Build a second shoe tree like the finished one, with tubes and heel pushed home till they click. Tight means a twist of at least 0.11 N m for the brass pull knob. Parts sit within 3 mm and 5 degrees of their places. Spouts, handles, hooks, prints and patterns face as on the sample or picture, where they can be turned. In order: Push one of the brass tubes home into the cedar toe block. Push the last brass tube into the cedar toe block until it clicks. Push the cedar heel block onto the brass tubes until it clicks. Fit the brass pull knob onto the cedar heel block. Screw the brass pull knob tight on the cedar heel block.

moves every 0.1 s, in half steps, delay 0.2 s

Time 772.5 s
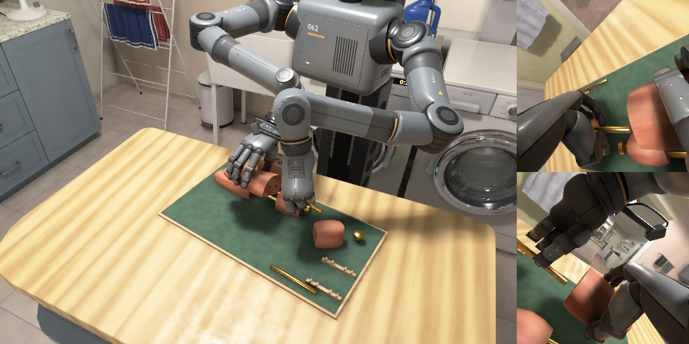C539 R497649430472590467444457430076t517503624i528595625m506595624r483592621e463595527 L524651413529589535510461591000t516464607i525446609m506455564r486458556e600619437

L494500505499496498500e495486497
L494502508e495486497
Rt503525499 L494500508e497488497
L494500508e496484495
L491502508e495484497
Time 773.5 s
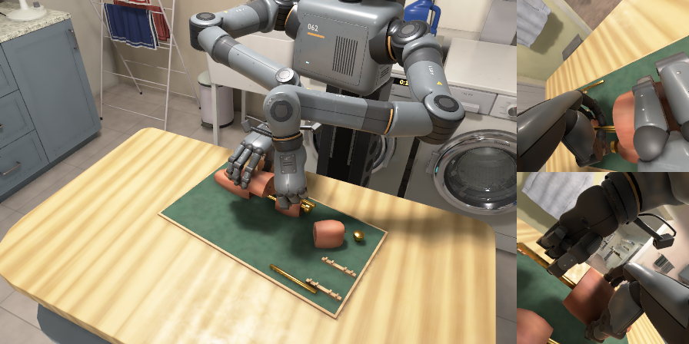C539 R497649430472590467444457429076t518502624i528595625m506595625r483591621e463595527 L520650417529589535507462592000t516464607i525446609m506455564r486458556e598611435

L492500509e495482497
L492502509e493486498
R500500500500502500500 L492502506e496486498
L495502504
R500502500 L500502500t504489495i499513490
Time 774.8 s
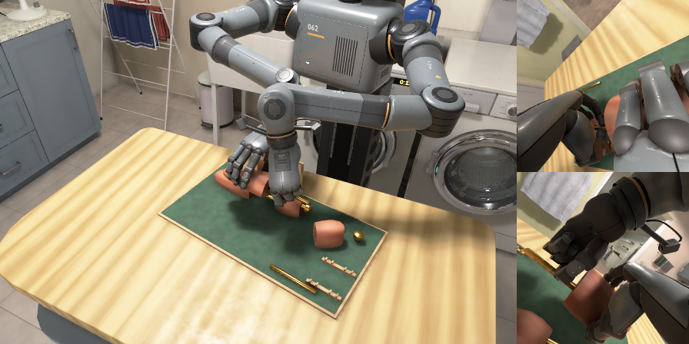C539 R496649430472590468443457430076t517502624i528595625m506595625r483591621e463595527 L517651419529589535507461592000t516464607i525446609m506455564r486458556e596607434

R506500495t503544492m500486499e510478490 L494502505t506479489i498522482e496484498
R512500493i498475500e511482488 L491502508t506479489e494488499
R514500491t505543492i498475500e511490488 L488502510e492484499
R515498490 L486500511e492482499
R518500493t509543493i498475500r500491501 L488500510
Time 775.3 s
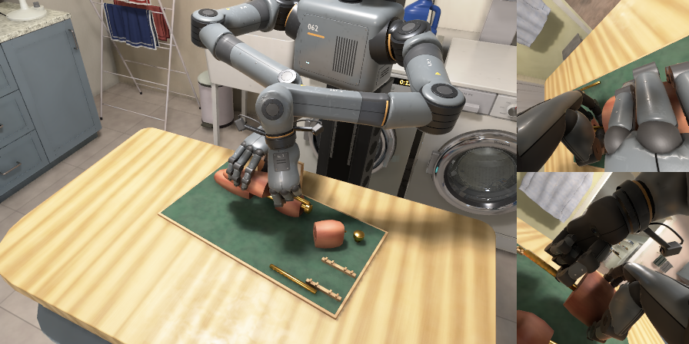C539 R497649429471590468443457430075t514503624i528595625m506595625r483592621e465592526 L516651420529589535506462592000t514462606i525446609m506455564r486458556e596604434

hold
Rt512543493r500491501
Rt512544493r500492500 Lt511482489i499522481
R513500497t512541494i498477500r500493500 Lt509486492i499518486
R508498501t512537496i498480501m499488500r500494500 L494500505t503495498i499507496
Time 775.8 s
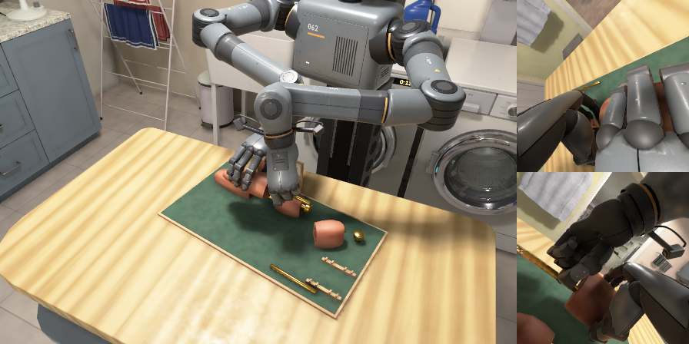C539 R497649429471590468442457431075t512503623i528594625m506595625r483592621e466592525 L516651420529589535505462592000t512460606i525446609m506455564r486458556e595602434

R504498505t511534497i498482501m499489500r500494500 L500500503t500501500i500499500e504488499
R501498507t509532498i498483501m499490500r499495500 L504502499t500502500e506480498
R495500507t507530498i498484501m499491500r499495500 L506502498t500502500i500498500e506482498
Rt504529498m499492500r499496500 L506502498t500503500i500498500
Ri499485501m499493499r499499500 L505502496t501506500i500494499m500500502r500501502
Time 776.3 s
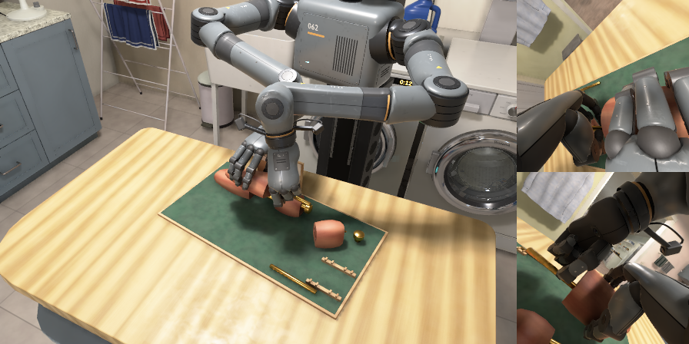C539 R497649430472590467444457429076t520502624i528595625m506593625r484589621e465591526 L516650419528589535506461592000t511462606i525444609m506455564r486458556e596600434

R498500501t501528498m499493499r499500500 L505492488t504511502i501491499m500501505r500501505
Rt500527498m499493499r499500500 L512480477t505508501m500502507r500501505
Rt499526499i499485501r499498501 L532482461t504504501i500496500m500501508r500501505
R498500504r499497501 L552492447i500500501m500500506r500501505
R486500514r500496500 L561504435497500503500i500501500r500501505
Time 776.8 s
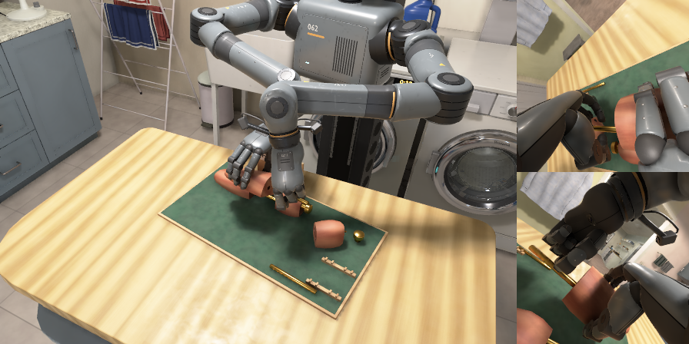C539 R496649430472590467443457430076t521502624i528595625m506594625r484590621e464591526 L519648415529589535506461592010t515472608i526435609m506457569r487459561e598598433

R472502526r500497500 L554514427492502506500t501500500i500501500m500500502
R464502529 L521534428485506513500m500500501
R467502527 L489552429477508519500m500500501
R480502516t500526499i499486501m500493500r500497500 L476562429475508523500
L471564430473508524500
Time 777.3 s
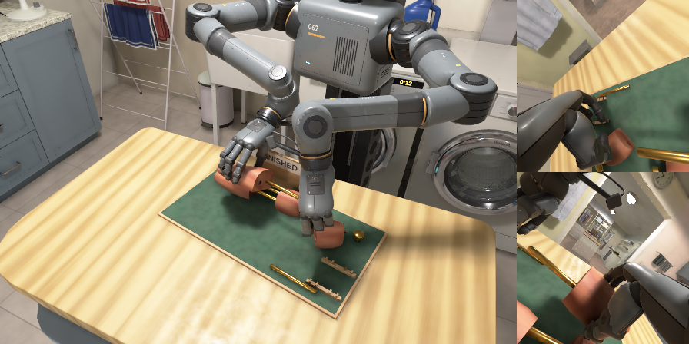C539 R490649435472590467443457430076t519502624i528595625m506594624r484590621e460590532 L530652396523594527511470595009t517472608i526436609m506456574r487460566e609598434

L474562433473508524500
L476556439476506522500
L482544456483504517500
Rt500526499i499486501 L486530473487504513500
L491516486
